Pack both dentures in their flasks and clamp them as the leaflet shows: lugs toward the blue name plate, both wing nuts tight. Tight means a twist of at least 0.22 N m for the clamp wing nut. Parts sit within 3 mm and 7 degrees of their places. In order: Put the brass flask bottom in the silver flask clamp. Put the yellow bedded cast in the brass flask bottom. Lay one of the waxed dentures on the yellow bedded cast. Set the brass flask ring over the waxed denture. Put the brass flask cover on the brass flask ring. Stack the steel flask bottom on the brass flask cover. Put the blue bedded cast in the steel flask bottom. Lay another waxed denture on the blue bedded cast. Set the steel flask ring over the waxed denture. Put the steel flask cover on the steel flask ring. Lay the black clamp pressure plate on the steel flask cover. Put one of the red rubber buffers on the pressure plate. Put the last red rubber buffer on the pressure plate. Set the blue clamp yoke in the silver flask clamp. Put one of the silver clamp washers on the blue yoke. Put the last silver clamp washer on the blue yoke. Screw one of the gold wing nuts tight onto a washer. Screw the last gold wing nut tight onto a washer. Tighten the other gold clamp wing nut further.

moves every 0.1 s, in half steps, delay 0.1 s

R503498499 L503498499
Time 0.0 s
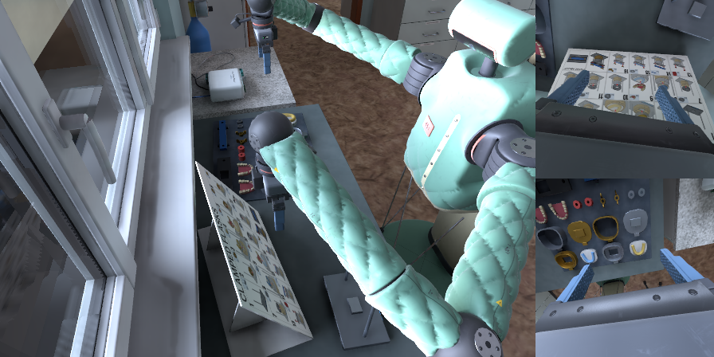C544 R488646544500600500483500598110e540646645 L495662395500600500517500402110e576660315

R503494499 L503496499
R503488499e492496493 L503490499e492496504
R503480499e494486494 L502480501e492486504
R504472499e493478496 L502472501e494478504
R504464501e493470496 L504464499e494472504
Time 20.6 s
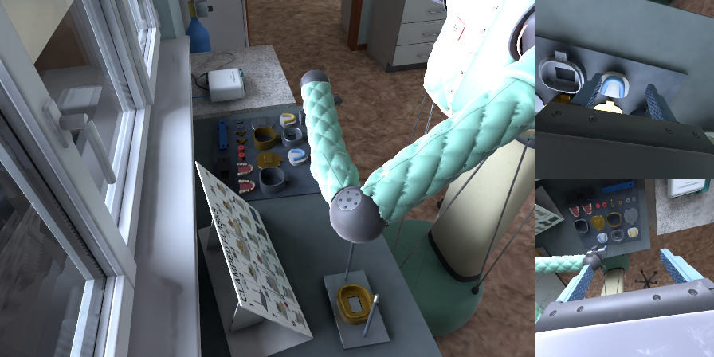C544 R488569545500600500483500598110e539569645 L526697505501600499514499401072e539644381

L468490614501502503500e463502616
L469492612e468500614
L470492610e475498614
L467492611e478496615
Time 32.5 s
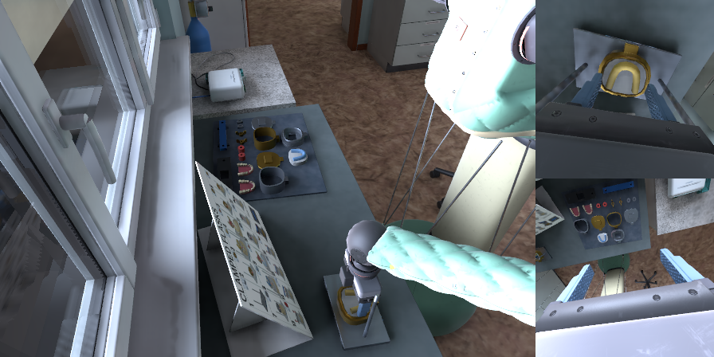C544 R488569544500600500483500598110e540569645 L540703360500600500514500401071e638603293

L410490493e422518514
L391496504
L387496523
L404498552
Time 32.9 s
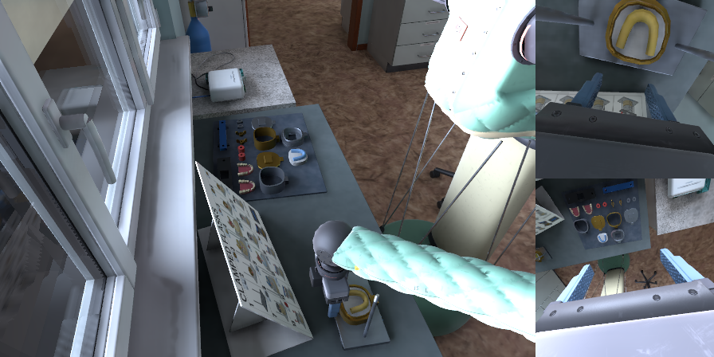C544 R488569544500600500483500598110e540569645 L520702361501600500514500401071e622608297

L420496581
L445494600e400530540
L463494610499502502500e406528542
L469496616e406530547
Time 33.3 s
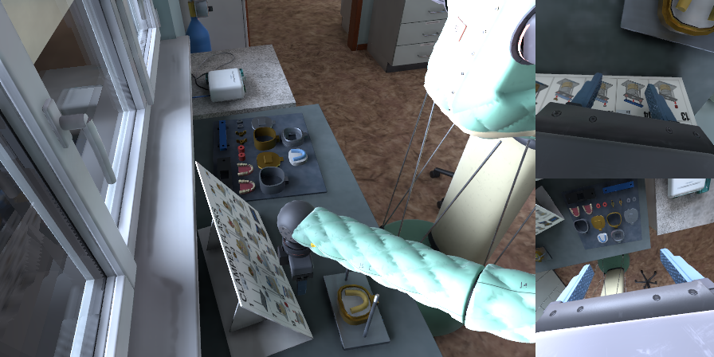C544 R488569544500600500483500598110e540569646 L506702380500600500514500401071e603614304

L470498614e409532550
L466494615e408530556
L464494613e405528563
L461494609500502500500
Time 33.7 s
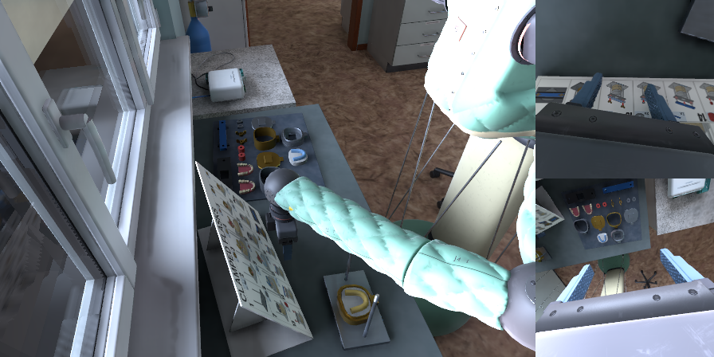C544 R488569544500600500483500598110e540569645 L499702403500600500513500401071e585619314

L457492610
L454490611
L456490607e412520580
L456492606e415516583
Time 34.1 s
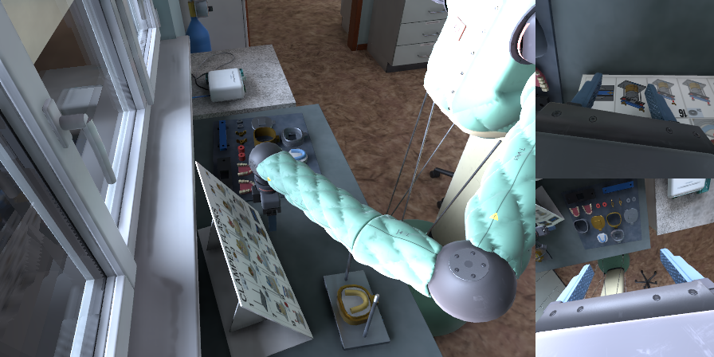C544 R488569545500600500483500598110e540569646 L489701426501600500513500401071e567624329

L454492605502502501500e418516587
L454492607e423518590
L453490609499502502500e423516599
L454494605499502502500e429512599
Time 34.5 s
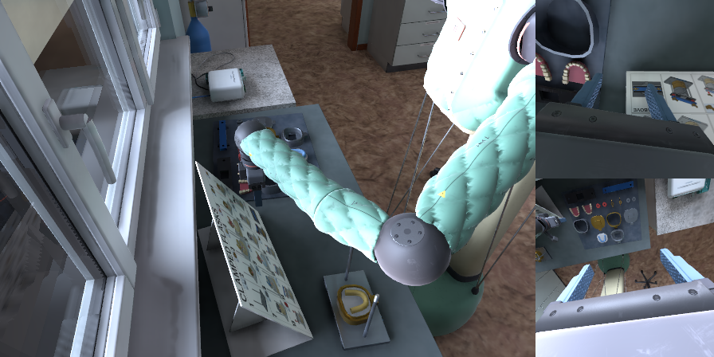C544 R488569545500600500483500598110e540569645 L479699448501600500511500401071e551626346

L458500602
L466512582
L478526552
L491526520
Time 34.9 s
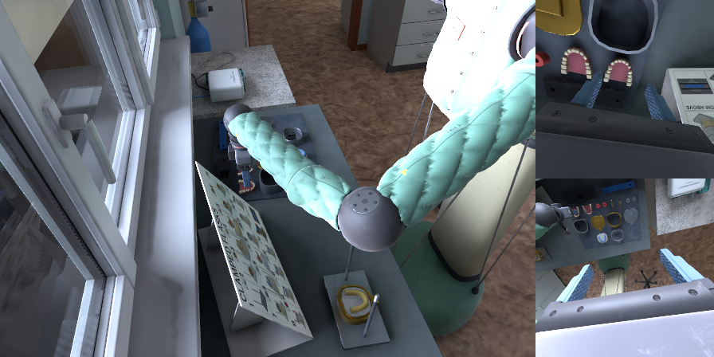C544 R488569545500600500483500598110e540569645 L472702465501600500511500401071e543628359

L498512506
hold
hold
hold
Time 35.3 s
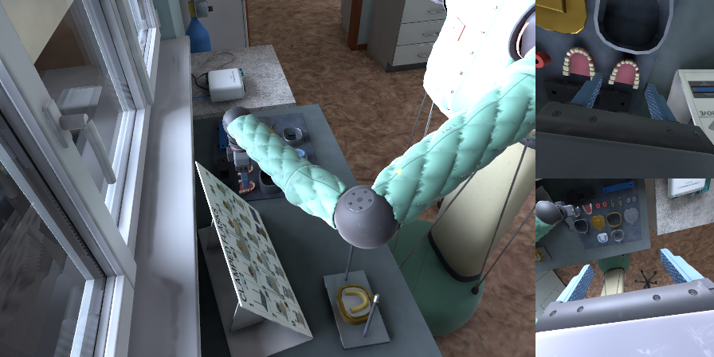C544 R488569544500600500483500598110e540568645 L471704466500600500511500401071e542630363

hold
hold
L504498495
hold
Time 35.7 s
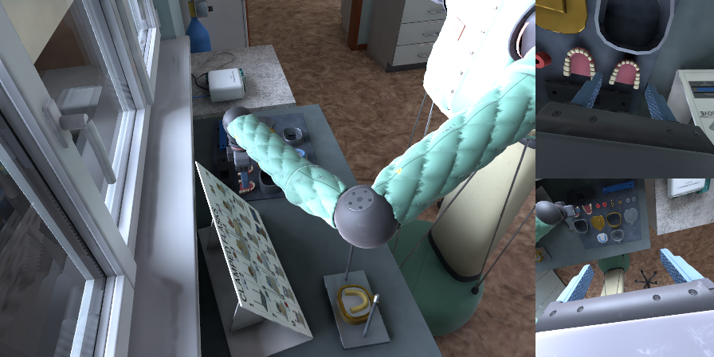C544 R488569545500600500483500598110e540569645 L471705466500600500511500401071e542630363

hold
hold
hold
L503520499
L503542499
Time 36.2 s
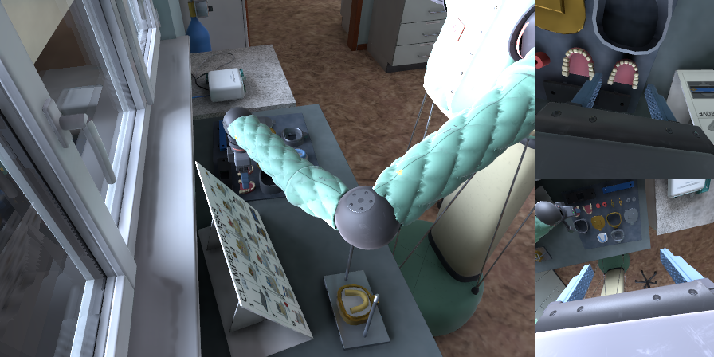C544 R488569545500600500483500598110e540569645 L471705466500600500511500401071e542631363

L503550499e499524521
L501538498
L501520498
hold
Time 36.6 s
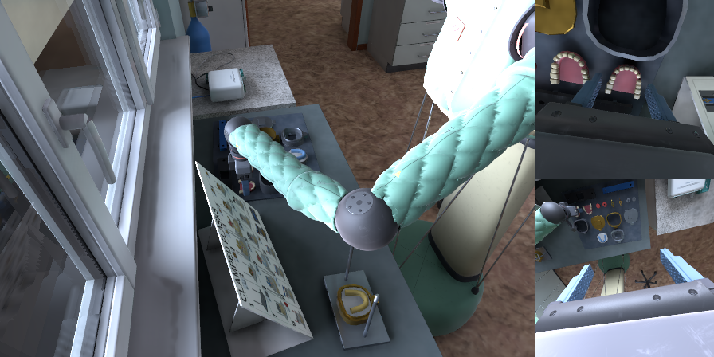C544 R488569545500600500483500598110e540568645 L471714466500600500511500401071e543635364

L503496499
hold
L503498499500498500460
L503498499500498500460
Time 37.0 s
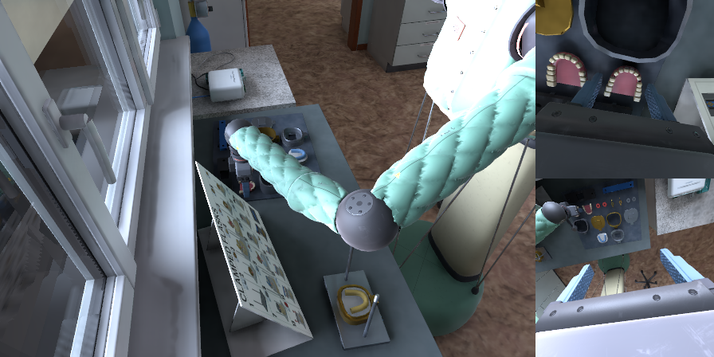C544 R488569545500600500483500598110e540568645 L471715466500600500511500401066e543635364

L503498499500500500460
L503496499500500500490
L503496499500500500490
L503496499500500500490
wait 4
L503468499
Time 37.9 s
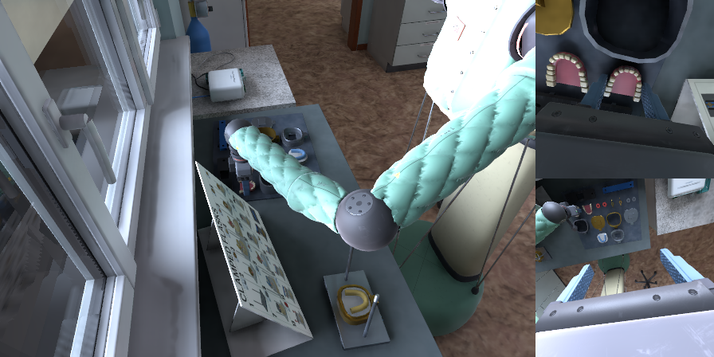C544 R488569545500600500483500598110e540568645 L471715466500600500512500401056e543635364

L504438495
L508420482
L516424463e505466466
L529446438e522472446
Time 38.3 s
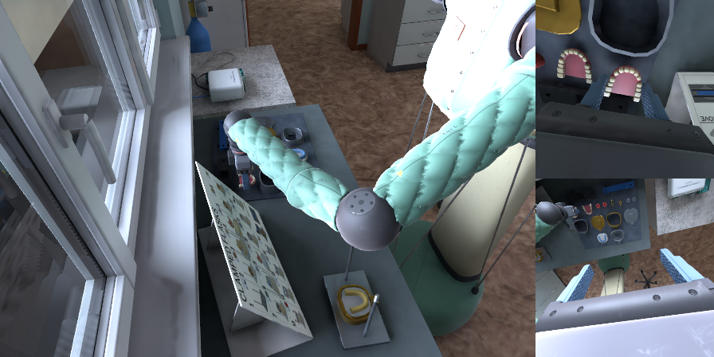C544 R488569545500600500483500598110e540568645 L472705465500600500512500401056e543631361

L539470414e540484431
L544488399e551490424
L546494395500498500500e558490422
L545498397e561490425
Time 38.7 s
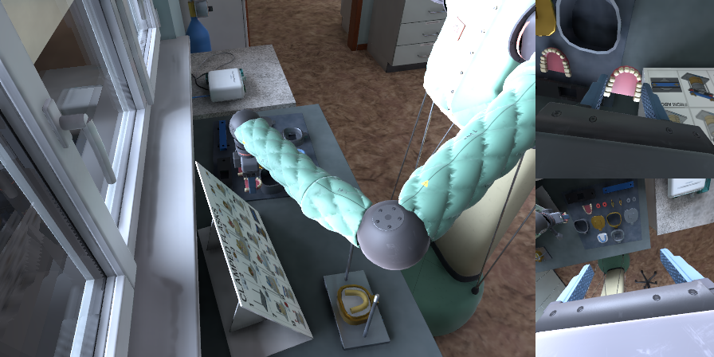C544 R488569544500600500483500598110e540569645 L480697446500600500512500401056e554625342

L547498398e564490429
L546498399e565490433
L547496398e566484434
L545498397
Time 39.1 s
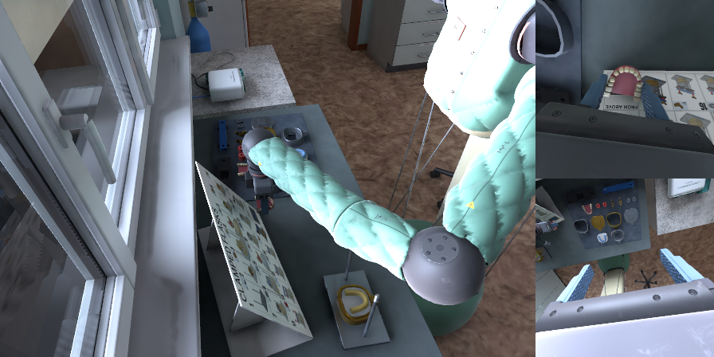C544 R488569545500600500483500598110e540569646 L489697425500600500512500401056e569621326

L545498397500498500500
L543498396
L542498394
L540498393e571476452
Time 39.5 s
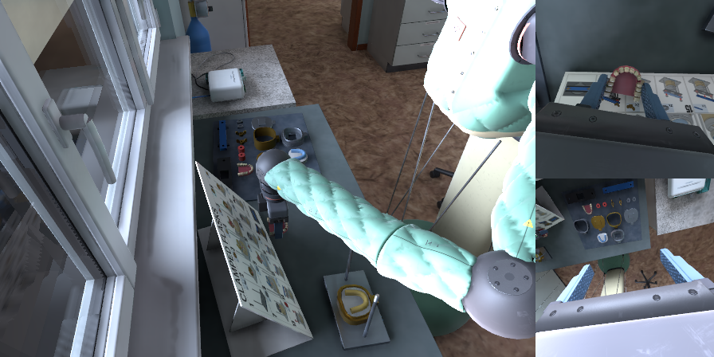C544 R488569544500600500483500598110e540569646 L498697404500600500513500401056e587618313

L536498394
L531496394
L531498394501498498500
L534498391
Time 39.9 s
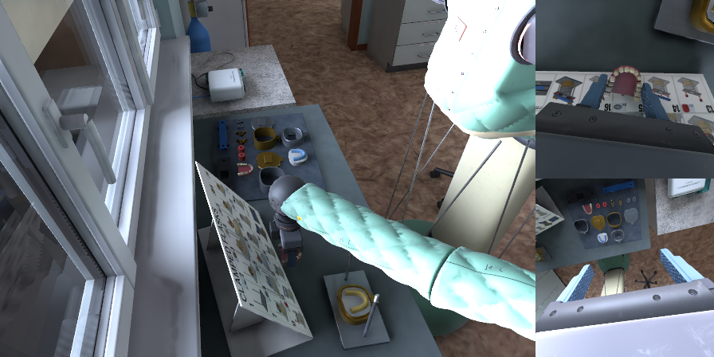C544 R488569544500600500483500598110e540569646 L505697382500600500513500401056e603612303

L542498398e569476470
L563496413e575472470
L582496432e581474472
L597498461e582480477
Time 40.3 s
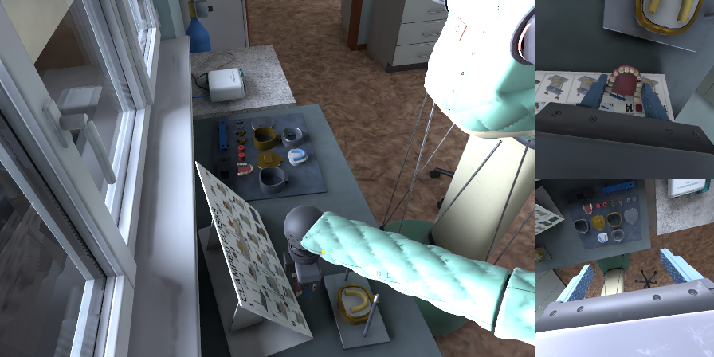C544 R488569544500600500483500598110e540569646 L516697362500600500514500401056e621606297

L607496483e580480480
L601498502e566482486
L586502508
L558514509
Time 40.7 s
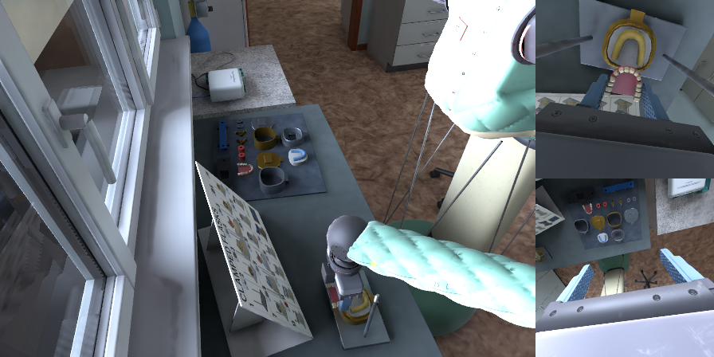C544 R489569544500600500483500598110e540569645 L536697359500600500514500401056e638602293

L534524507
L513518504
hold
hold
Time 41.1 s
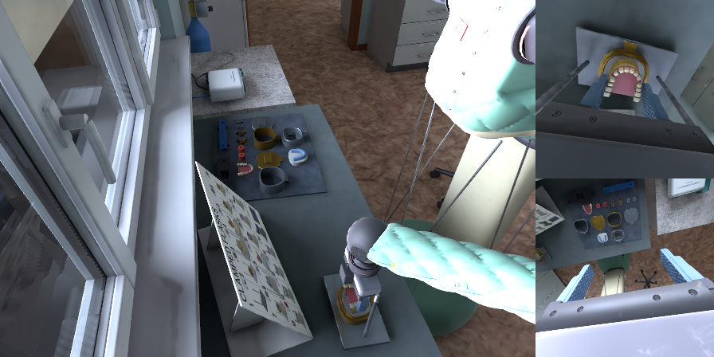C544 R488569544500600500483500598110e540569645 L542702360500600500514500401056e640602293

hold
hold
hold
L501496503
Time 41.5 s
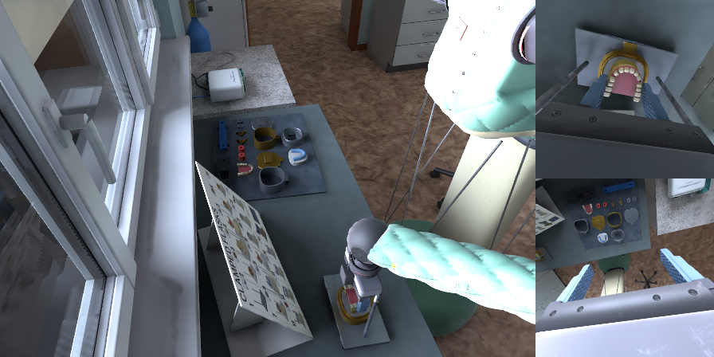C544 R488569544500600500483500598110e540569645 L542701360500600500514500401056e640602293

L501496504
hold
L501498503
hold
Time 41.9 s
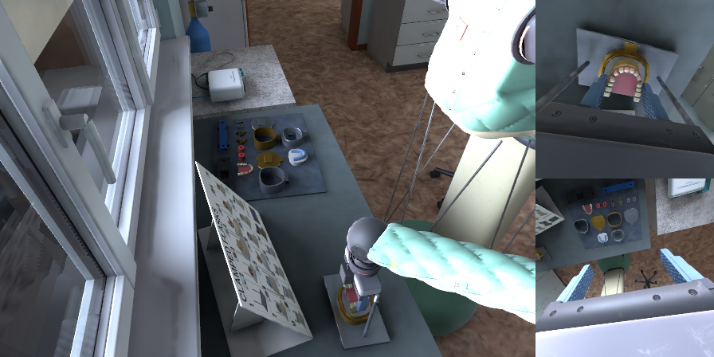C544 R488569544500600500483500598110e540569645 L542701361500600500514500401056e640602293

hold
L503498503
L503502503
L503508503
L502512501
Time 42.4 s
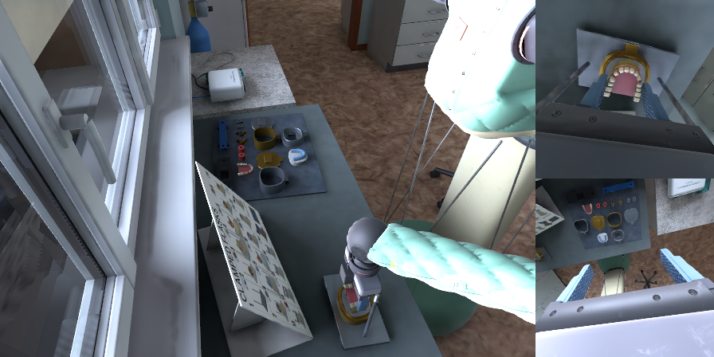C544 R488569544500600500483500598110e540569645 L542703361500600500514500401056e640603293

L502510501
L501506503
L501502503
hold
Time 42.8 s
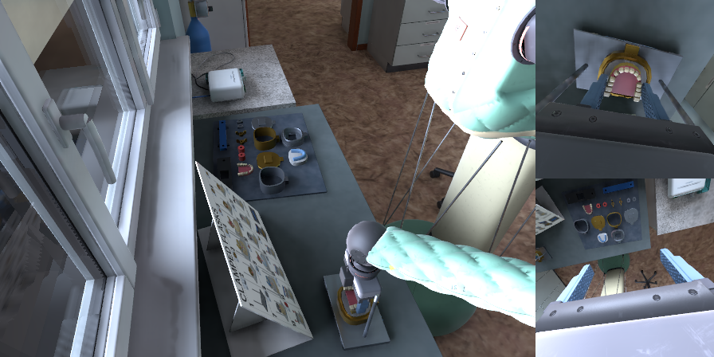C544 R488569544500600500483500598110e540569645 L542705361500600500514500401056e639603293

hold
L502498501500498500540
hold
hold
hold
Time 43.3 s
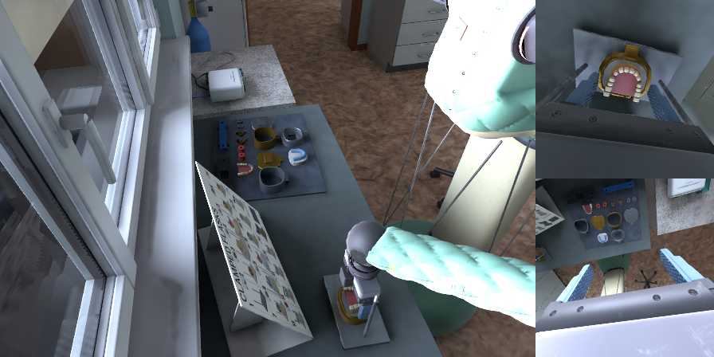C544 R488569544500600500483500598110e540569645 L542705361500600500515500401096e639604293

hold
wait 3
L501494503
L501488503
L502482501
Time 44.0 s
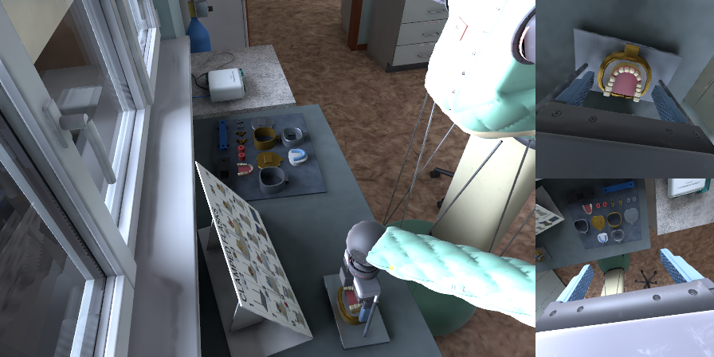C544 R488569544500600500483500598110e540569645 L542704361500600500515500401096e639603293

L502478501
L492476499
L473476497
L445482494
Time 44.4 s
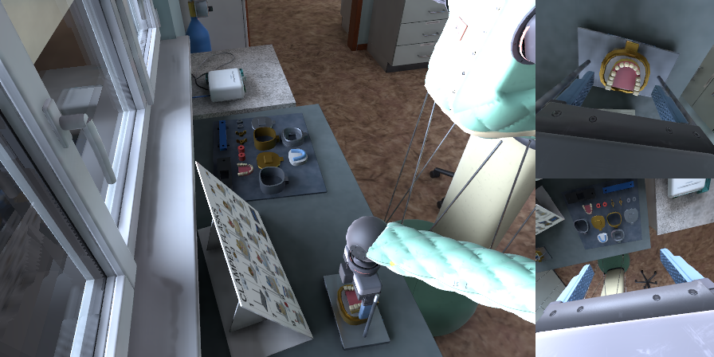C544 R488569544500600500483500598110e540569645 L540700360500600500515500401096e639603293

L416490493e429518512
L396496503e403524520
L390496520
L405494551
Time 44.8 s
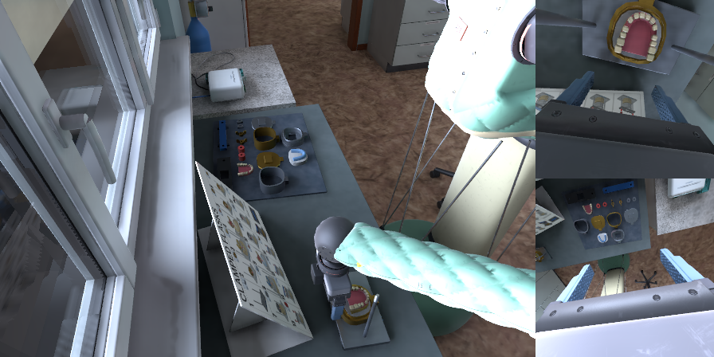C544 R488569544500600500483500598110e540569645 L523699360501600500515500401096e628605295

L428492577499502502500
L454494599
L474494609e411528538
L485494613e413522540
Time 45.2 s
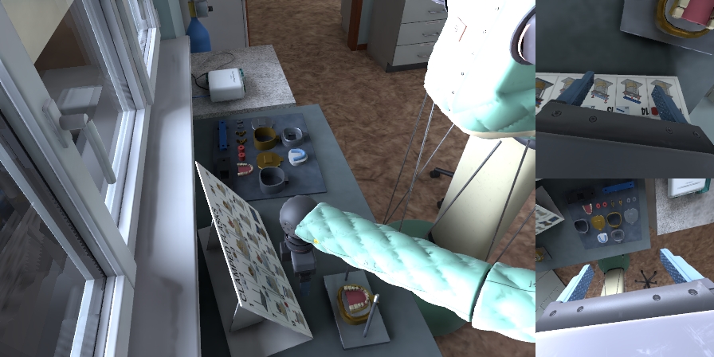C544 R488569544500600500483500598110e540569645 L509698376500600500514500401096e609611301

L487494616
L486496618
L487496616
L487494614500502500500
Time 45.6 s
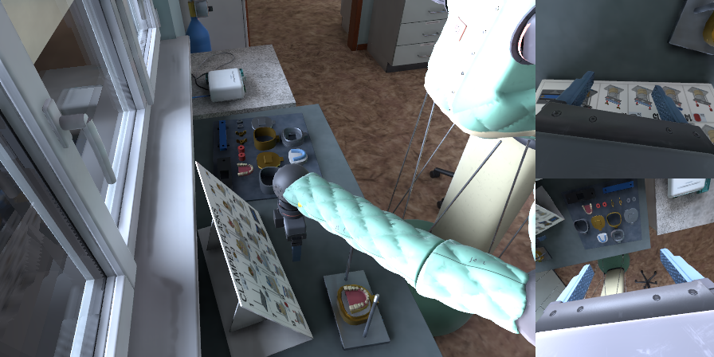C544 R488569544500600500483500598110e540569645 L505698403500600500514500401096e589618311

L487494614e414526562
L488496612e415522564
L488494612e418524569
L490494613e420528575
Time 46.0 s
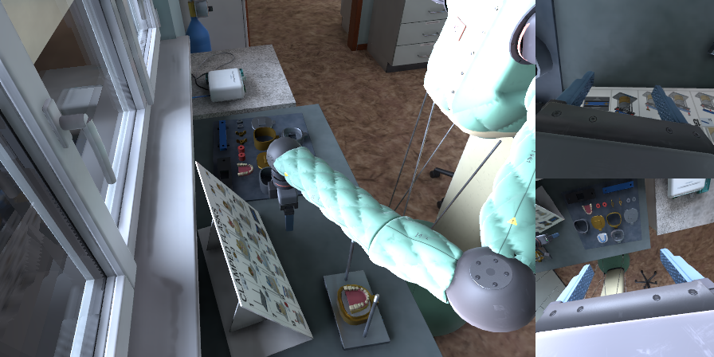C544 R488569545500600500483500598110e540569646 L502697424500600500513500401096e576621320

L488494612e423526578
L488496612e426528583
L488496612502502501500e429524586
L489496614e430522590
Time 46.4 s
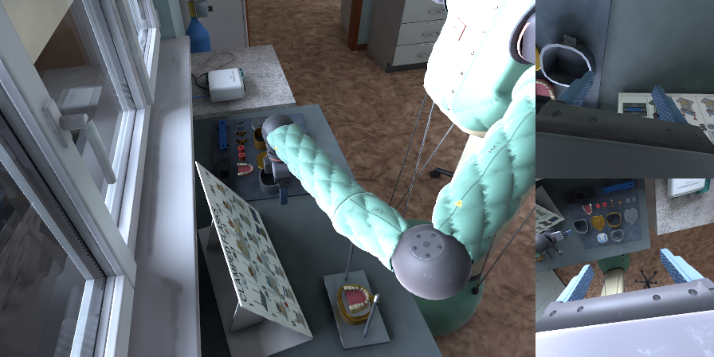C544 R488569545500600500483500598110e540569645 L499697450501600500513500401096e557627339

L488494612e433520594
L489494610e439520595
L487494614499502502500e439518602
L487494614e442516605
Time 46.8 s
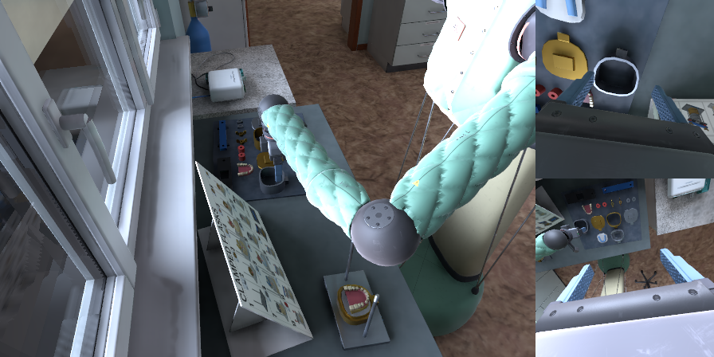C544 R488569545500600500483500598110e540568645 L495696474500600500512500401096e544630358

L488494612e448516605
L489494614e453516609
L490496613e458512608
L489494614e461510611
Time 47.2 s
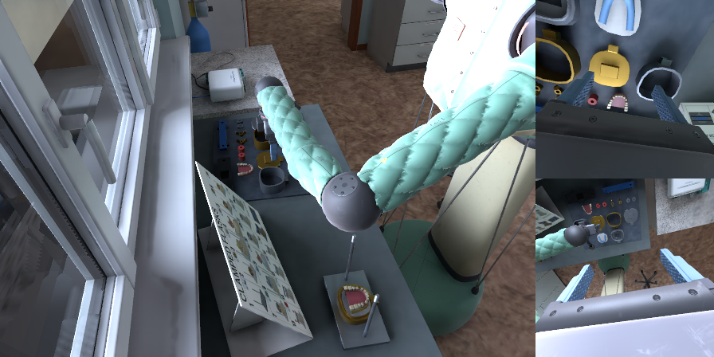C544 R488569545500600500483500598110e540568645 L492696498500600499512499401096e534633379

L488494610502502501500e467508611
L489498608e471508611
L488504604e478510611
L491516583e485514594
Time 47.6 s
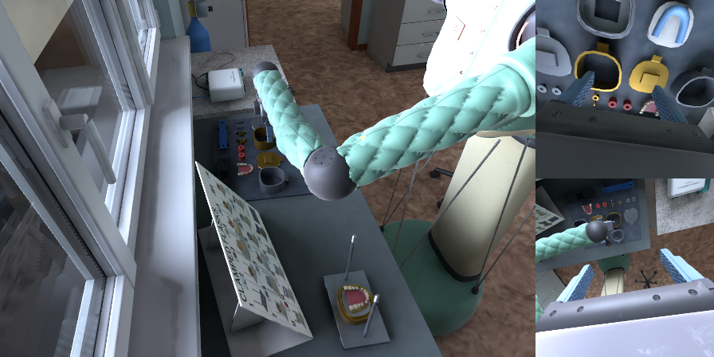C544 R488569545500600500483500598110e539569645 L489696521501600500511500401096e528634401

L496526551
L499528523
L500512506
hold
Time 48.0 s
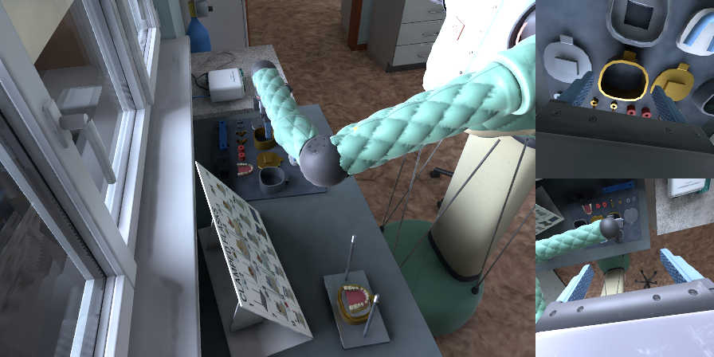C544 R488569545500600500483500598110e539568645 L488701528500600500511500401096e528636408

hold
hold
hold
hold
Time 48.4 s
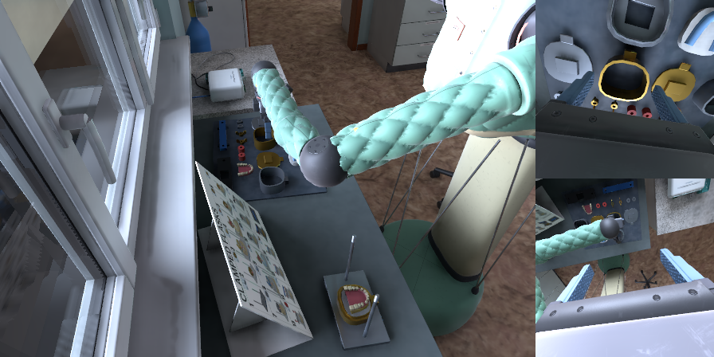C544 R488569545500600500483500598110e539568645 L488701528500600500511500401096e528636408

L504496495
hold
hold
hold
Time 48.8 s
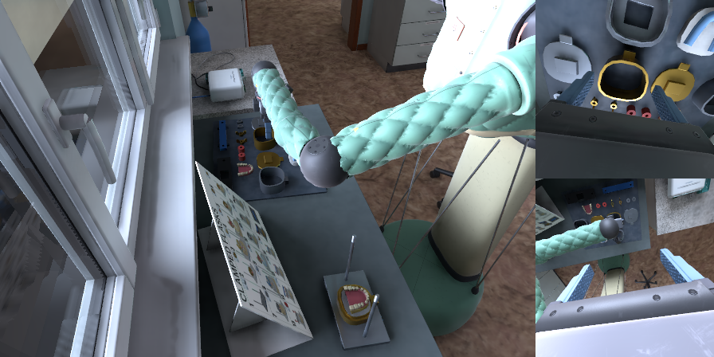C544 R488569545500600500483500598110e539568645 L488701528500600500511500401096e528636408

hold
L501512498500500500511
L499526497
L501534498
L500532500
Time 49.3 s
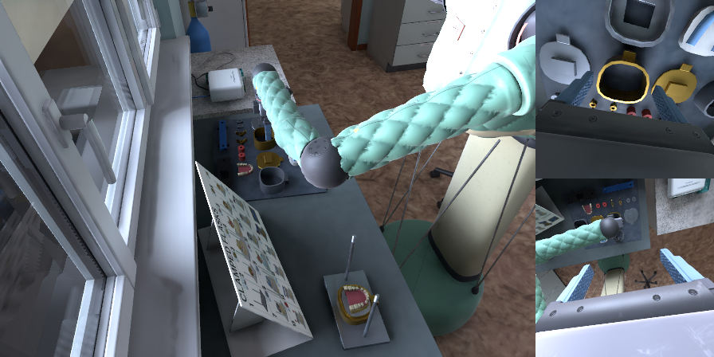C544 R488569545500600500483500598110e539568645 L488705527500600500511500401107e529638408

L503530499
L503526499
L503516499
L503504499
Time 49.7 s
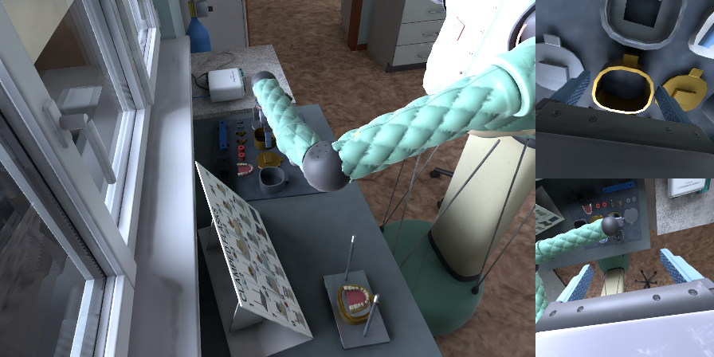C544 R488569545500600500483500598110e539568645 L488712528500600500511500401107e530641409

hold
hold
L503496499500500500460
L503496499500500500460
L503496499500500500460
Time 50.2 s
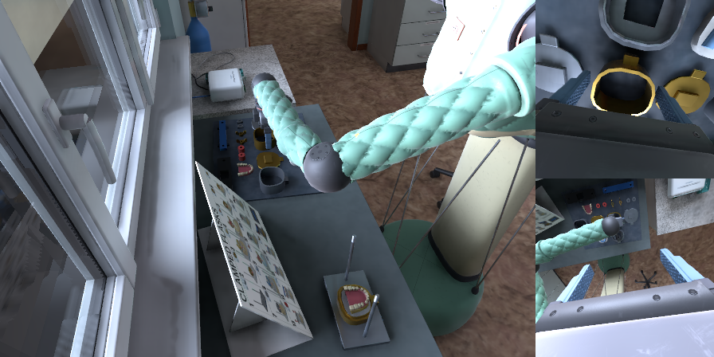C544 R488569545500600500483500598110e539568645 L488712528500600500511500401099e530642409

L503498499500500500460
L503498499500500500490
L503498499500500500490
L503498499500500500490
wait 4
L504466495e492484504
L508438488e488470492
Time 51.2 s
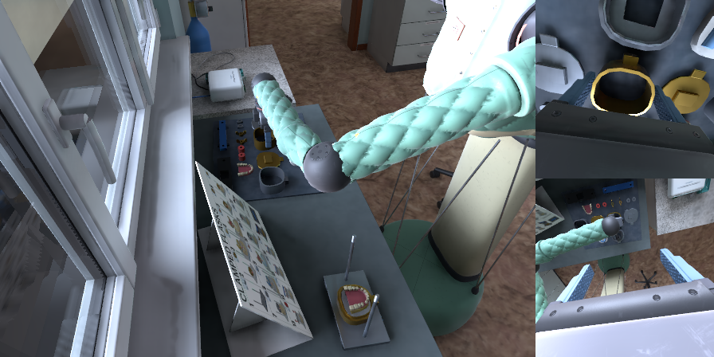C544 R488569545500600500483500598110e539568645 L488710527501600500511500401092e530641409

L515424467
L530432442
L541452417
L548474400e523496406
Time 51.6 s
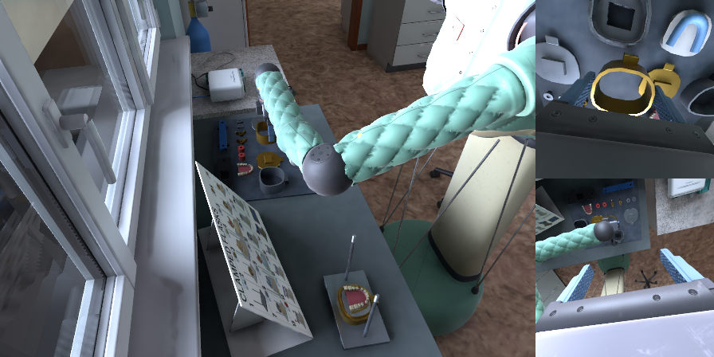C544 R488569545500600500483500598110e539568645 L493698517500600500511500401092e530635396

L553490391500498500500e529498400
L553490393e535498402
L552490395e539498403
L552490395e542494405
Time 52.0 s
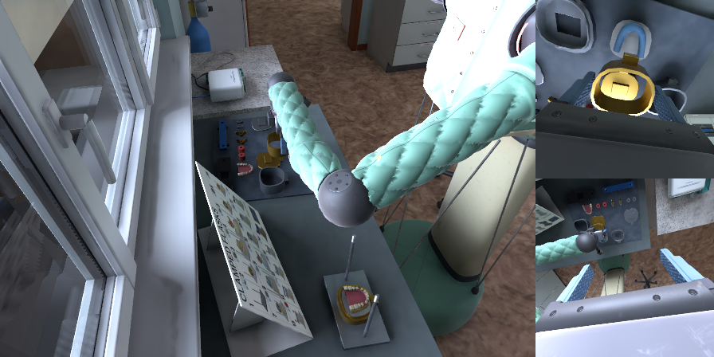C544 R488569544500600500483500598110e539568645 L503697498500600500511500401092e536635379

L553492393e547492404
L553490391500498500500e554490402
L553490393e557488405
L553492391e563486405
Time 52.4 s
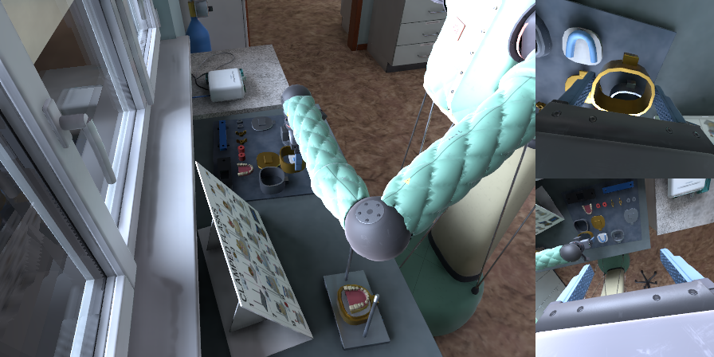C544 R488569545500600500483500598110e540568645 L515696473500600500512500401092e549632352

L553492393e567484408
L553492393e572482410
L553492391498498499500e579482410
L553490393e582476413
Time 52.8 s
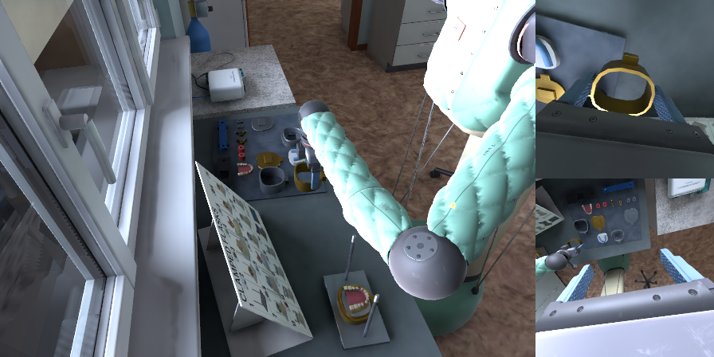C544 R488569545500600500483500598110e540569645 L525695452500600500513500401092e565629332

L555492394e587474415
L553492393e592470419
L553492391500498500500e600466422
L553490391e605462425
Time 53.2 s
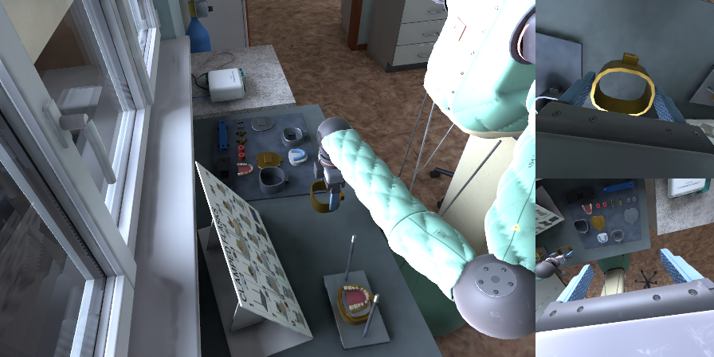C544 R488569545500600500483500598110e540569646 L535694433500600500513500401092e580624319

L555492394e607462432
L552492395e609460438
L550490394e614456443
L553490393500498500500e618452451
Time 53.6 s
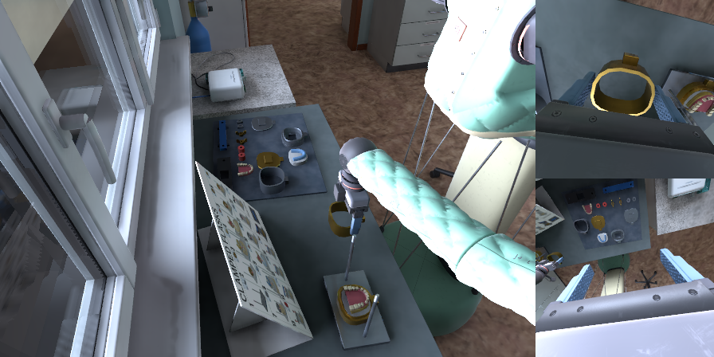C544 R488569544500600500483500598110e540569645 L547693408500600500514500401092e610613301

L555492394e622452456
L553492398e616454467
L553492393e619450472
L549490396
